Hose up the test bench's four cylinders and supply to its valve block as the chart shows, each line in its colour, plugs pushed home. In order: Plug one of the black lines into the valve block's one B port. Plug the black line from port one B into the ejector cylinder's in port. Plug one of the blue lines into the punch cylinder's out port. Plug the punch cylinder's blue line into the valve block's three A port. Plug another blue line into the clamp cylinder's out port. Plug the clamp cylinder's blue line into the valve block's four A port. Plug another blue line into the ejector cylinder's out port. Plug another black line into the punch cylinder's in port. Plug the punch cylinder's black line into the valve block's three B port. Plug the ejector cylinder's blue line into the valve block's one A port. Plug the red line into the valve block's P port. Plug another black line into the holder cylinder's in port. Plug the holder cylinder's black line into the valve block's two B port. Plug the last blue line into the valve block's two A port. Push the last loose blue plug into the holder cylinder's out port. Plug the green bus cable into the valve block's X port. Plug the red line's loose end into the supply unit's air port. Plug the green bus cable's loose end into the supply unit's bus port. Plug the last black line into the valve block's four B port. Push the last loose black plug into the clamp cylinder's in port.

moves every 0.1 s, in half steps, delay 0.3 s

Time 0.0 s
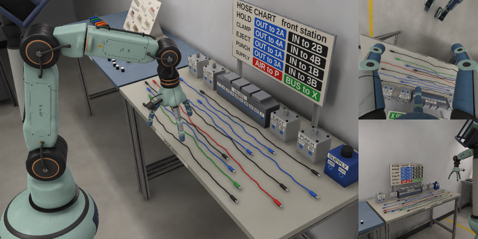C534 R485674505501600500467500594142t500418647i571541647m429541647e401594489

hold
B503501501
B510504503
B520507506
B530511509
B539515511
B547517513
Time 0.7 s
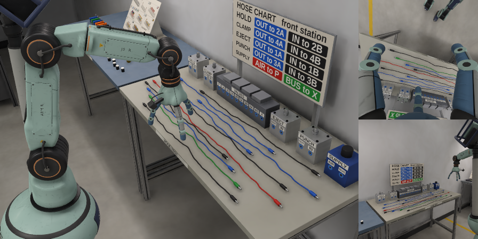C534 R486674507501600500467500594142t500418647i571541647m429541647e402594490

B554520515
B557522517
B559523518
B561523518
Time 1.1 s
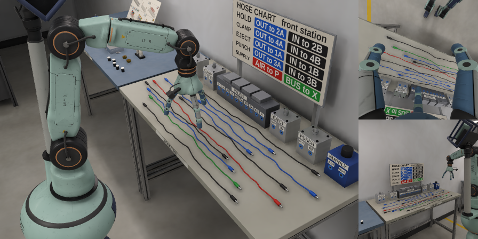C534 R501674523501600500463500593142t500418647i571541647m429541647e415594502

B561522517
B560522517
B556521517
B550519515
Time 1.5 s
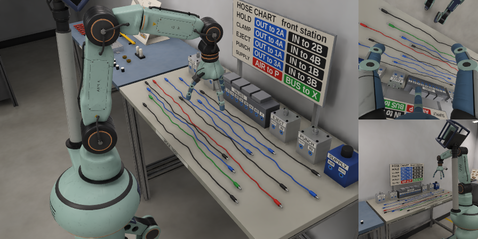C534 R518674545501600500459500591142t500418647i571541647m429541647e436594522

B543517512
B535514510
B526510508
B517506505
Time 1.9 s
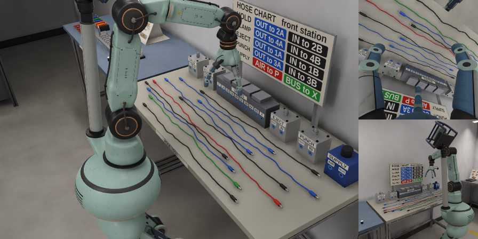C534 R537674571501600500454500589142t500418647i571541647m429541647e455594541

B507502502
hold
hold
hold
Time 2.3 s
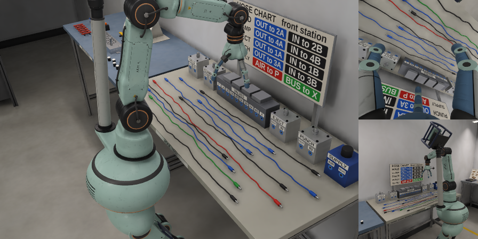C534 R544674581500600500452500588142t500418647i571541647m429541647e463594551

hold
hold
hold
hold
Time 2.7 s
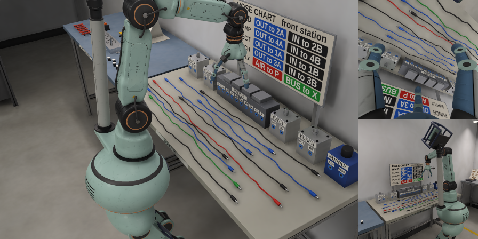C534 R543674580501600500452500588142t500418647i571541647m429541647e463594551

E493500
E470501
E438503
E409505
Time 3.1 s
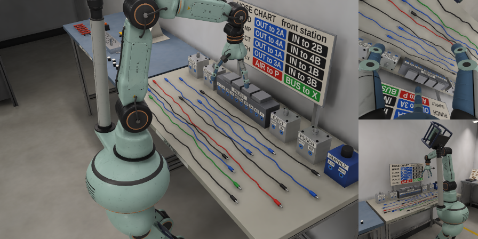C534 R544674581501600500452500588142t500418647i571541647m429541647e464594551

E396506
E403505
E431503
hold
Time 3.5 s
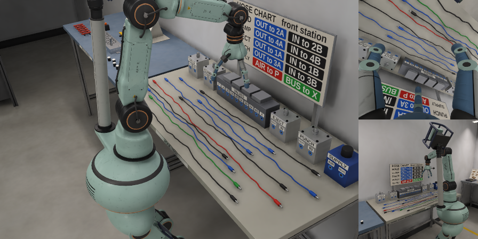C534 R544674581501600500452500588142t500418647i571541647m429541647e464594551

hold
hold
hold
hold
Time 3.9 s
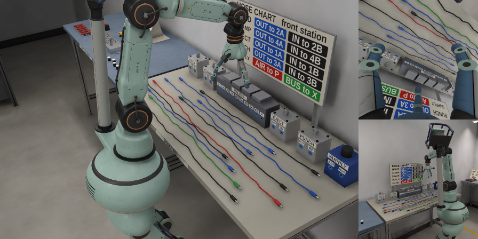C534 R544674581501600500452500588142t500418647i571541647m429541647e464594551

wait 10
R500500502t500501500i499500500m501500500
R496506512500498500500t500512500i490494500m510494500
R493512524500496500500
R489518534502494500500t500510499i491495499m509495499
R487524542502494500500t500507499i491495499m509495499
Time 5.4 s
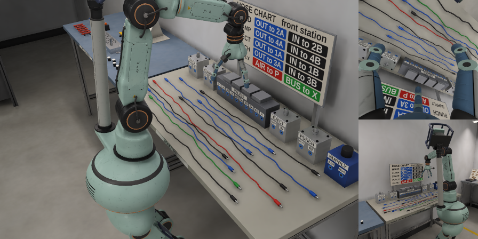C534 R544674581501600500452500588142t500419647i570540647m430540647e464594551

R485526546502494500500t500506500i490495500m510495500
R487524546502492500500t500505500i490494500m510494500
R487524546504492500500t500506500i489494500m511494500
R485526546504494500500t500507500i490494500m510494500
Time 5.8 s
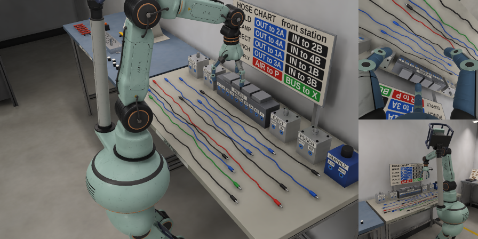C534 R541678588501600501449500586118t500433646i558533647m442533647e465595552

R485524546502494500500t500508500i490494499m510494499
R487524546502492500500t500509500i490494495m510494495
R487524546504492500500t500509500i490494491m510494491
R487524546504494500500t500509500i488493488m512493488
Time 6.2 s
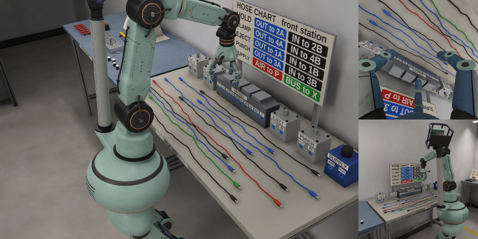C534 R538684599500600502444498583090t500442646i543525647m457525647e466595555

R485524546502494500500t500511495i489494491m511494491
R485524546502492500500t500512492i490494495m510494495
R487524546504492500500t500512489i492495498m508495498
R487524546504494500500t500513490
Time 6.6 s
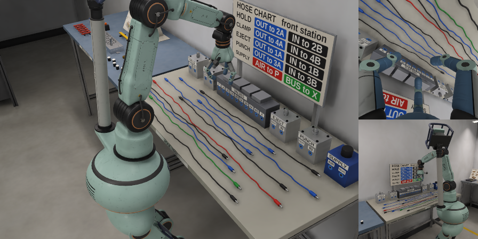C534 R535690610500600504439497579060t500453646i529517636m471517636e469596558

R487524546502494500500t500509494i495497500m505497500
R487524546502492500500t500507498
R485526546502492500500t500505500i498499500m502499500
R485526544504492500500t500505500
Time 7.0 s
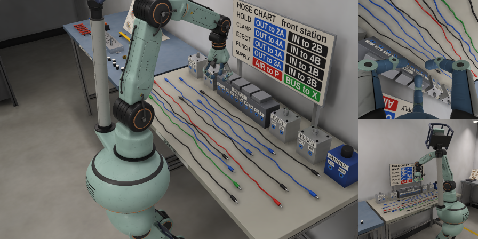C534 R531695620500600505435496576034t500470634i520511633m480511633e472598562

R487524546504494500500t500506500
R487524546502494500500t500504498i496498498m504498498
R485526546502492500500t500502500i499500500m501500500
R487526546504492502500
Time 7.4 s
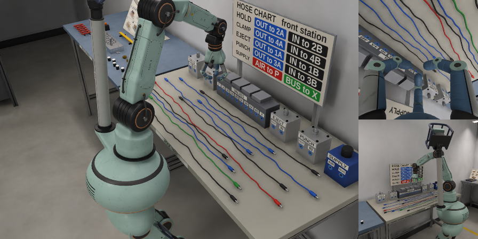C534 R528700629500600507431495572027t500476633i518510633m482510633e475600568

R487524546504492502500i502501501m498501501
R487524546502494500500
R485524546502494500500i501500500m499500500
R487524546504492500500
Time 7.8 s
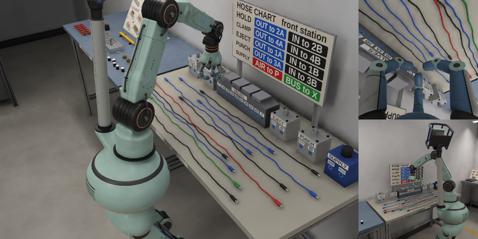C534 R525706640498600508427493568022t500480633i516510632m484510632e478603574

R487526546502492500500
R487524546502494500500
R485524546504494500500
R485524546504492500500
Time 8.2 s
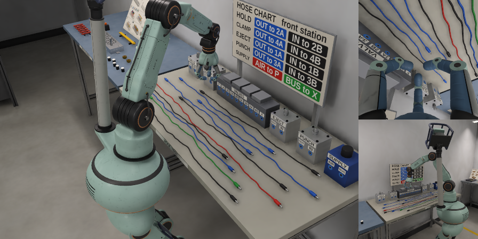C534 R522712651498600509423492563024t500480633i517510633m483510633e480607581

R485524544502492502500
R487524546502494502500
R487526546502494500500
R487526546502492500500
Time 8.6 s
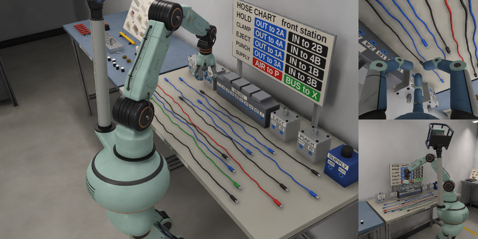C534 R519717660497599511420491559024t500480633i517510633m483510633e481612589

R487524544504492500500
R487524544504494500500
R489520538502494500500
R491514528
